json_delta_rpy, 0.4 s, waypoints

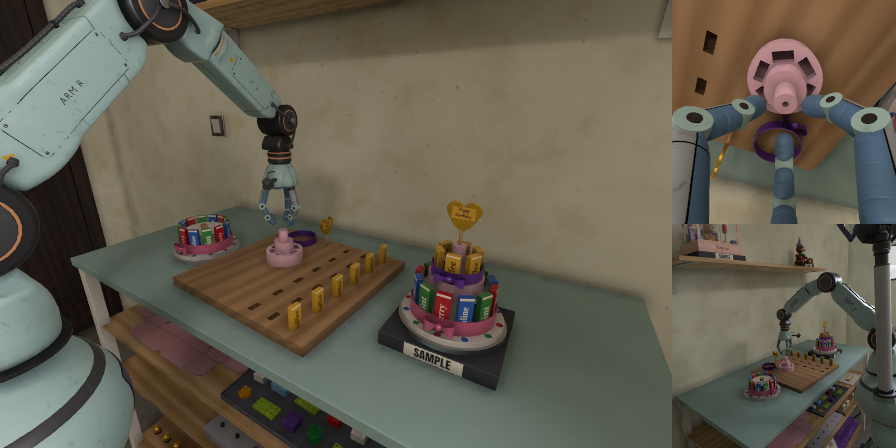R 557 27 995, 0 0 -100, 12 99 0, 35, tips 0 -26 147, 22 13 147, -22 13 146. Base. Camera -73 -555 1286, 79 51 -34, 55 -84 0

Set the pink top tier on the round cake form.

{"arm": {"position": {"x": 1.1, "y": 0.9, "z": -21.2}, "grip": 0.20, "thumb": {"thumb_x": 0.0, "thumb_y": 4.0, "thumb_z": -2.0}, "index": {"index_x": -5.0, "index_y": -3.0, "index_z": -2.0}, "middle": {"middle_x": 5.0, "middle_y": -3.0, "middle_z": -2.0}}}
